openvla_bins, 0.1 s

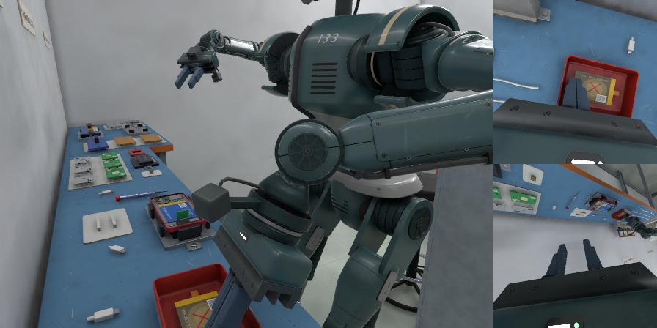R -173 -228 915, -31 77 -56, 92 9 -39, 32. L -31 175 337, -44 89 6, -39 -26 88, 0. Base. Camera 290, -2 -96 -28

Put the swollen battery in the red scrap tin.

128 128 128 128 128 128 74 128 129 128 128 128 128 0 128 128 128
